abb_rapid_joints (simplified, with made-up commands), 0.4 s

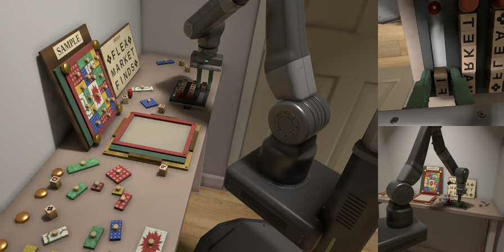R joints 1 32 101 0 47 53, 473 -74 36, 0 0 -100, 81 59 0, 27. Torso joints 370. Camera -216 677 575, 57 -58 -58, -67 -74 7
MoveAbsJ [1.2,32.0,101.1,-0.1,47.1,52.5], v10, fine, tool0;
g_MoveTo 27.3;
Set_torso [370.2];

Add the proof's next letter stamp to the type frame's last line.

MoveAbsJ [1.8,29.6,98.2,-0.1,52.3,55.0], v80, fine, tool0;
